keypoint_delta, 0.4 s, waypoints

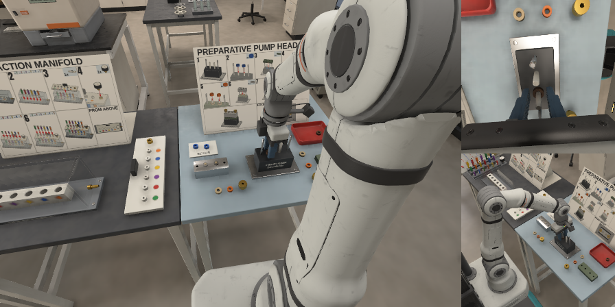R 121 499 467, 1 100 0, 17 0 -98, 28. Camera 1423, 0 74 67, 100 0 0

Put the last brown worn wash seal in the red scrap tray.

R500500500502500486498501514
